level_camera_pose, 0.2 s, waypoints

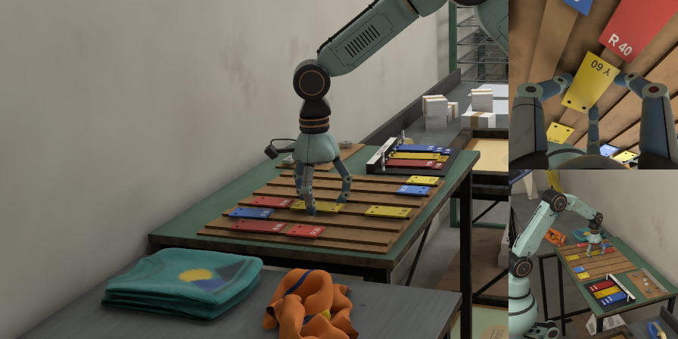R 94 538 1638, 1 100 -1, 41 0 91, 68, tips 0 -42 147, 37 21 146, -36 21 147. Base. Camera 559, -2 27 96, 100 7 0
R524635659501600499541500591068t500500500i500500500m500500500 B500500500

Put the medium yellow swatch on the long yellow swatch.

R524635659501600499541500591050t500506499i494496499m506496498
